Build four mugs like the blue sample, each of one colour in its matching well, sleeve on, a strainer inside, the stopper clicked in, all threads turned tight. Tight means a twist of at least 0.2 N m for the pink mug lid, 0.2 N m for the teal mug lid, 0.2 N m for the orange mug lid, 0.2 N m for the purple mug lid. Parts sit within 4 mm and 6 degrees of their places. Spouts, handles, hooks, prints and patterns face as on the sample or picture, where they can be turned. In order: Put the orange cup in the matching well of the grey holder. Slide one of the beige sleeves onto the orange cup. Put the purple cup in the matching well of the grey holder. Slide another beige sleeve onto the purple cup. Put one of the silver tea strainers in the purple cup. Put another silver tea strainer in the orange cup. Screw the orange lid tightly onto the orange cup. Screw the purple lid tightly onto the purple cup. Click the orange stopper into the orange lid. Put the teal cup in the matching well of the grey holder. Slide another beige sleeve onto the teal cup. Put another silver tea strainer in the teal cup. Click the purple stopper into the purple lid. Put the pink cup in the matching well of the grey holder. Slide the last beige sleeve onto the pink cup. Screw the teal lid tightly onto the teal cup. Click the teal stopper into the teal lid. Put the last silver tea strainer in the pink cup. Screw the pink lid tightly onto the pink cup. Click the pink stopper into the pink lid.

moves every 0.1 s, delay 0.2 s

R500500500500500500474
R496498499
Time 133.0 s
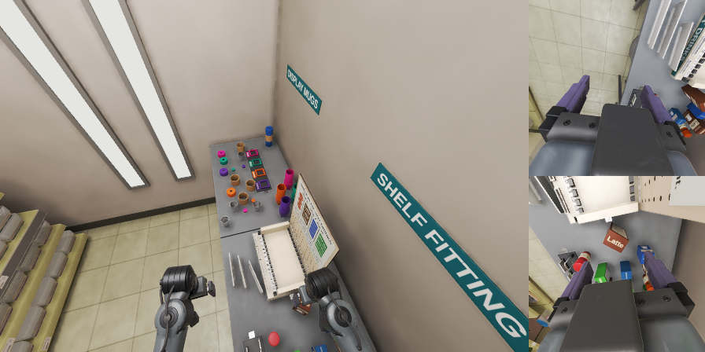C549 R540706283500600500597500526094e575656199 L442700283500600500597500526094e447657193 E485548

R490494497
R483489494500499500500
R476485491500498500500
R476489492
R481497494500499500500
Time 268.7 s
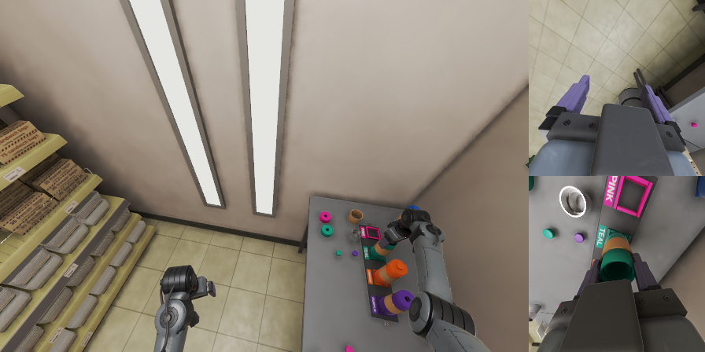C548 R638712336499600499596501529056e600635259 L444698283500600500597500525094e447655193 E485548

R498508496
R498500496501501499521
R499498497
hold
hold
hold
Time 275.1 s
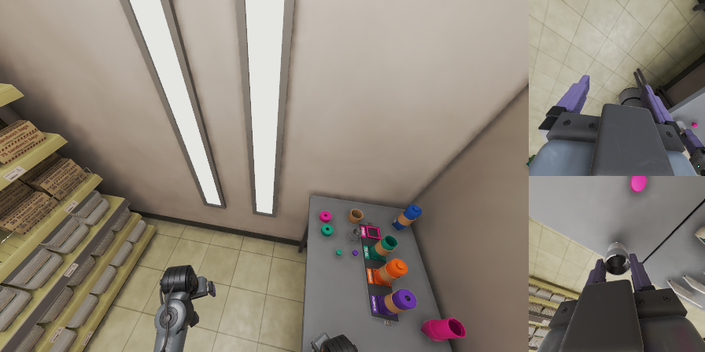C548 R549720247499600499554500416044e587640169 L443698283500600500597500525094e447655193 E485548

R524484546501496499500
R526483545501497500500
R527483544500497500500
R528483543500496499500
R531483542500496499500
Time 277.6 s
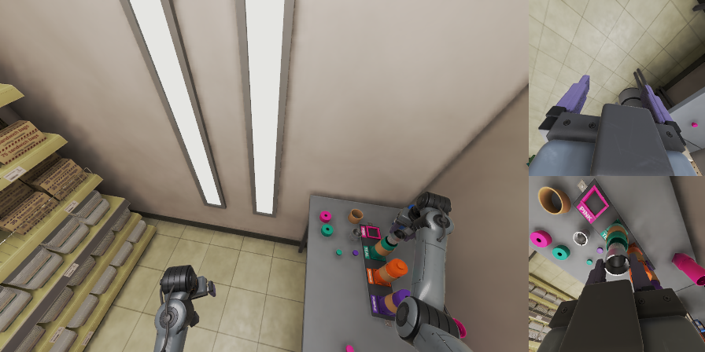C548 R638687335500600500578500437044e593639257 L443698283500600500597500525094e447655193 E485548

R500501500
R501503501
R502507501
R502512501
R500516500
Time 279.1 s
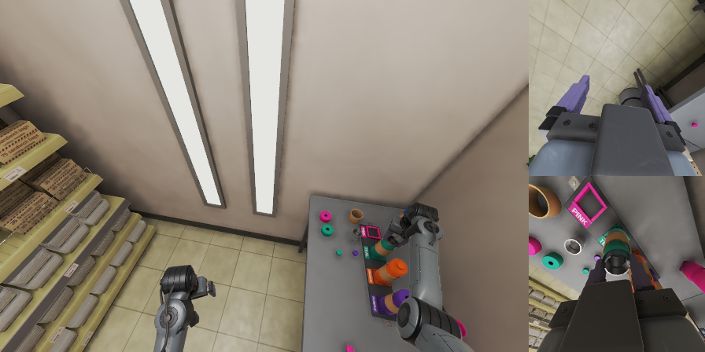C548 R638702335500600500578500437044e594639257 L443698283500600500597500525094e447655193 E485548

R500501500
hold
R500501500500500501516
hold
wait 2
R500499500
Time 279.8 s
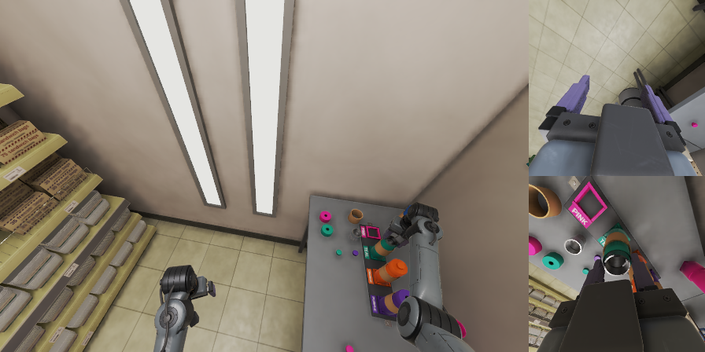C548 R638702335499600500578500437057e594639257 L443698283500600500597500525094e447655193 E485548

R498491500500502500500
R495483500500505500497
R486480501500507500500
R476482501500509500500
R467496501500511500500
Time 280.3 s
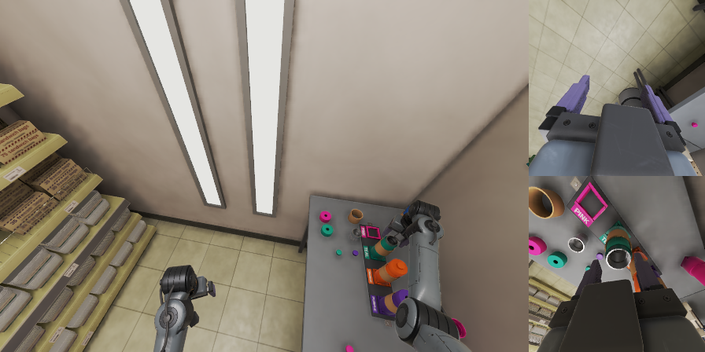C548 R637697335499600500575501433060e593639257 L443698283500600500597500525094e447655193 E485548

R464513500499512500500
R469531500499512500497
R478544501500512500500
R483550500500513500497
R485551500500513500500
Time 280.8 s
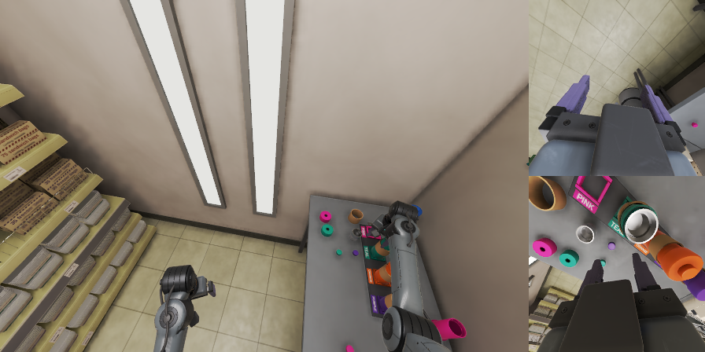C548 R620704336500600499559500419054e585644253 L443698283500600500597500525094e447655193 E485548

R486550501501512500497
R489545501501511499500
R493533500500508499497
R497520500500505500500
R499509501501502500497
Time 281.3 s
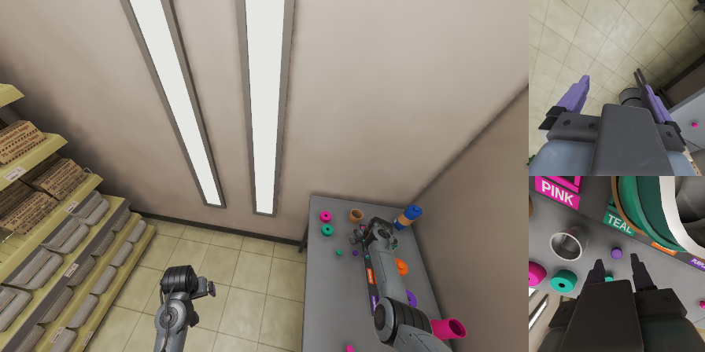C548 R612730336500600499539499408045e581642258 L443698283500600500597500525094e447655193 E485548

R500503500
hold
hold
hold
hold
R500506500
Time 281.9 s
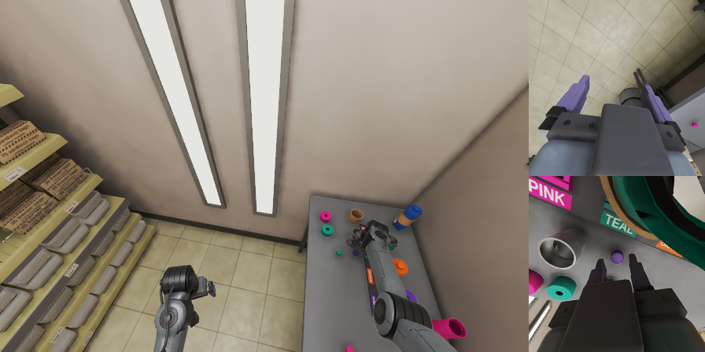C548 R612734336500600500536500407042e581640261 L443698283500600500597500525094e447655193 E485548

R500511500
R501512501
R500511500
R500506500
hold
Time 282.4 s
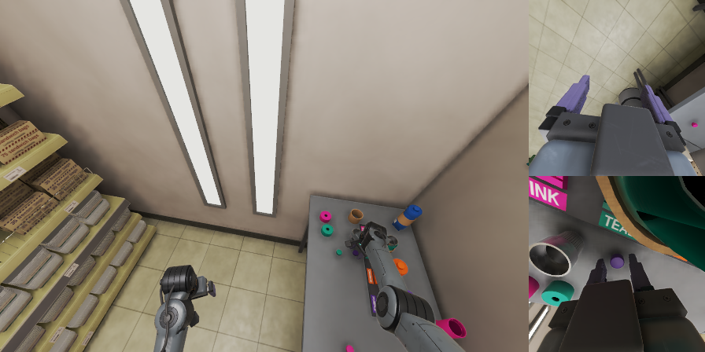C548 R612738336500600500536500407042e583638264 L443698283500600500597500525094e447655193 E485548

hold
R500500500500500500479
hold
hold
hold
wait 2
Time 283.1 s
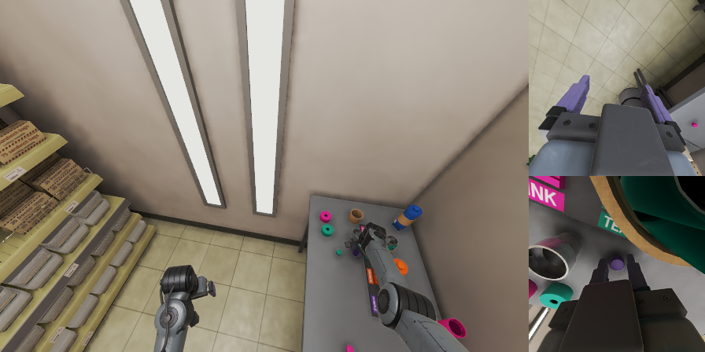C548 R612739336500600500536500407028e583637265 L443698283500600500597500525094e447655193 E485548

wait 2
R501492500500500499490
R503482499501500497490
R508471496502500495490
R512460494502500494500e499520466
R516453492502500495500
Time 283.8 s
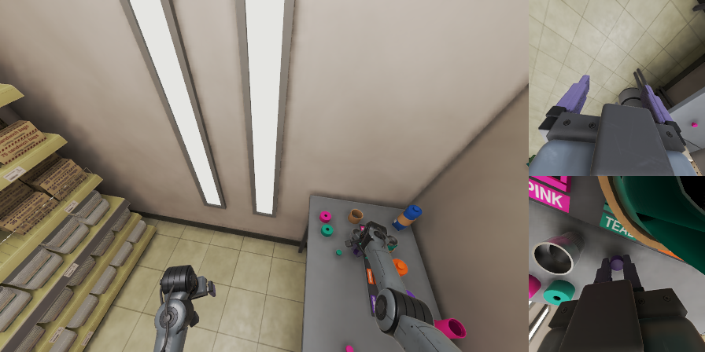C548 R613735336502600501536500407024e581640261 L443698283500600500597500525094e447655193 E485548

R518451489
R519451486500500499500
R521452485
R521453483
R521455480
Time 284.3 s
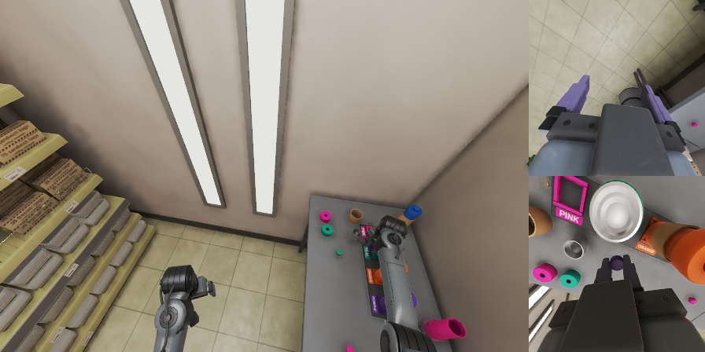C548 R621711331509600504536500407023e583648245 L443698283500600500597500525094e447655193 E485548

R522461473
R522470465
R517484456
R510495450
R500501447
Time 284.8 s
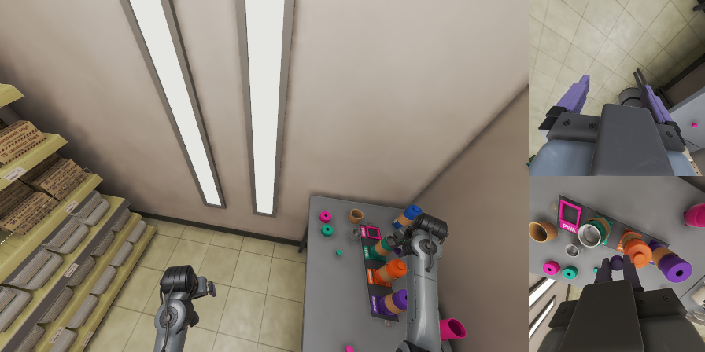C548 R633688317509599504536500407023e588650236 L443698283500600500597500525094e447655193 E485548

R493504448499500501500
R486507452498500504500
R482510459497500506500
R485511473497501506500
R491511484498500505500
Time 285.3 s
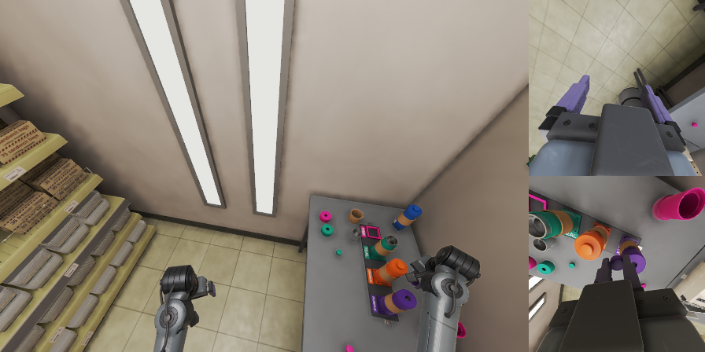C548 R632689290507600503537500407023e579655216 L443698283500600500597500525094e447655193 E485548

R497506494
R499502499
hold
hold
R500502500
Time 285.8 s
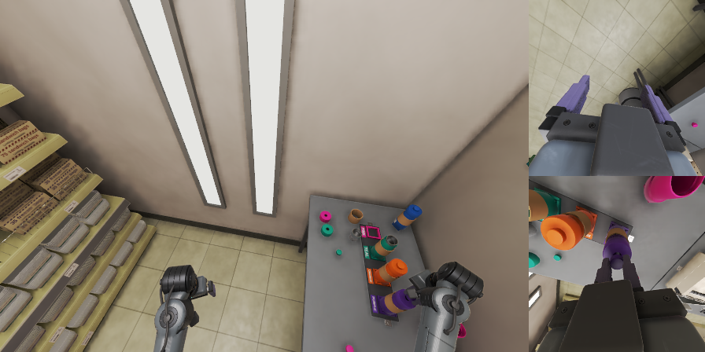C548 R627693281500600500536500407023e573655212 L443698283500600500597500525094e447655193 E485548

R501504500
R500506500
R500507500
R500507500
R500507500
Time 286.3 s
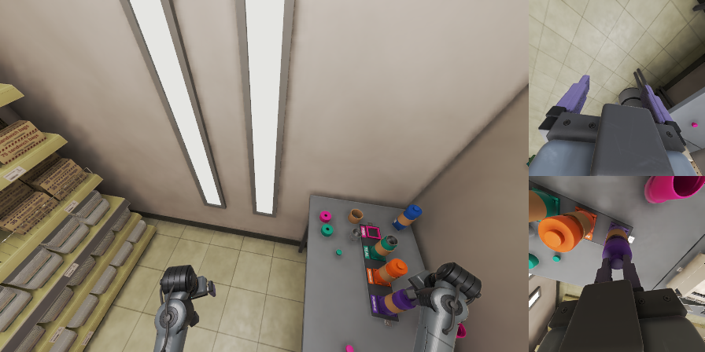C548 R627695281500600500537500407023e572655212 L443698283500600500597500525094e447655193 E485548

R500508500
R500509500
R499512499
R498515498499501500500
hold
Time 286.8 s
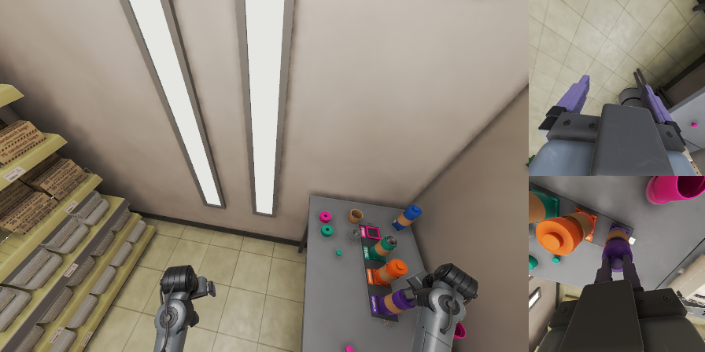C548 R628697282500600501537501407023e572655212 L444698283500600500597500525094e447655193 E485548

hold
R498507497
R498502497
R498498498
R499495500
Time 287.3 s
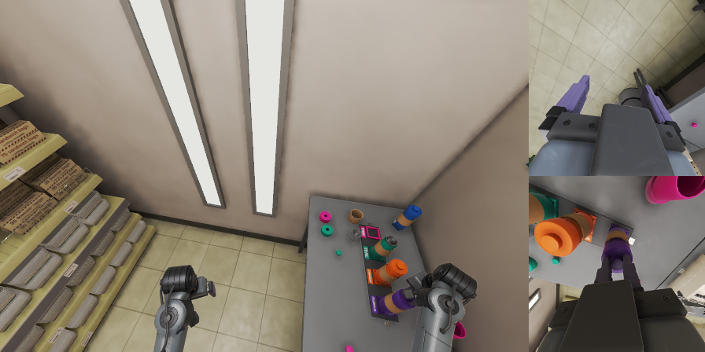C548 R627697282500600500536500407023e572655211 L443698283500600500597500525094e447655193 E485548

R500494500
hold
hold
hold
R500503500
R500506500500500500518
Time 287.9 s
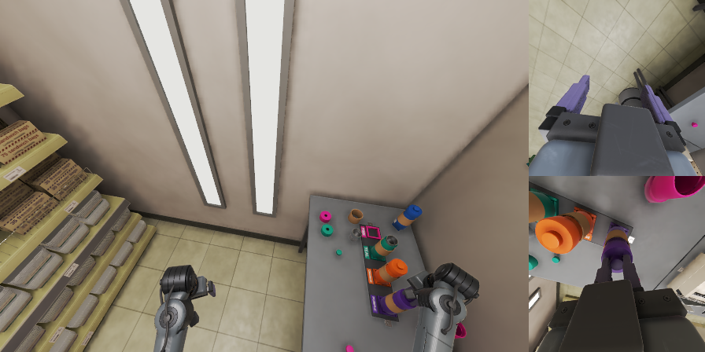C548 R627696281500600500536500407023e572655211 L443698283500600500597500525094e447655193 E485548

R500504500
hold
hold
hold
hold
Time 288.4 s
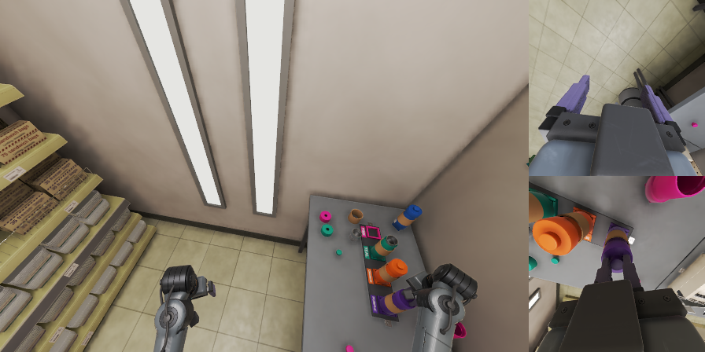C548 R627697281500600500536500407023e572655211 L443698283500600500597500525094e447655193 E485548

R501499500
R502493499500501499500
R505486498501502498526
R515484493502504495500
R525485487502506494500
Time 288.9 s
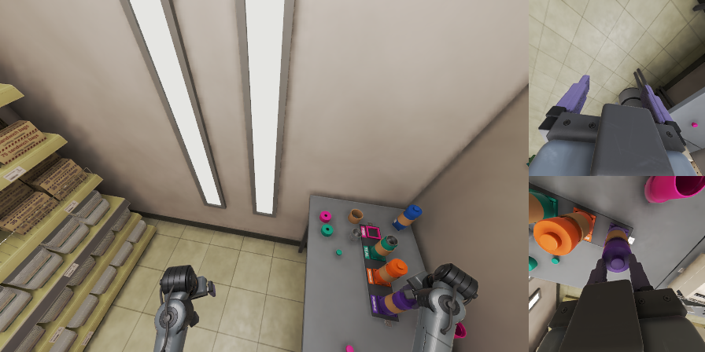C548 R628696281501600500535500406041e573655211 L443698283500600500597500525094e447655193 E485548

R535493480501507495500
R542502477501507497500
R543510476500508499500
R542514476500508501500
R538516477499507503500
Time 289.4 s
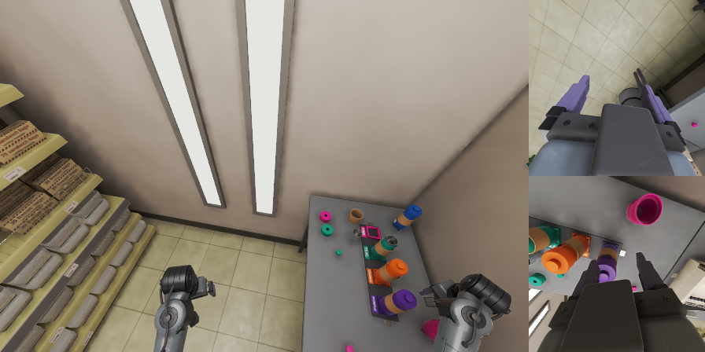C548 R643691273509600502525500403067e576655209 L443698283500600500597500525094e447655193 E485548

R531517481499506505500
R521516487499505505500
R511513493499504504500
R504507497499502502500
hold
